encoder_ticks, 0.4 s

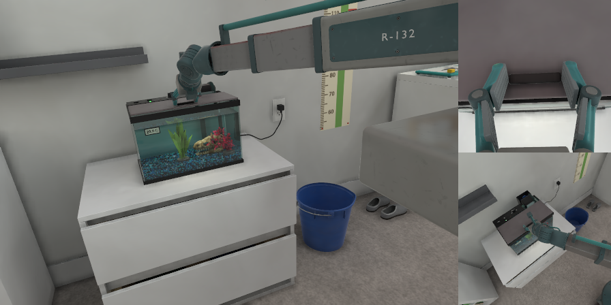R joints -27 85 134 109 -36 -40 46, 856 321 855, 81 -1 -59, -1 -100 0, 60. Torso joints 560. Camera -176 530 1061, 88 -30 -37, -35 -93 -8
1736,3015,134,109,1641,1591,2574,60,560

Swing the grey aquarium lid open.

1759,3100,158,133,1825,1399,2404,52,561
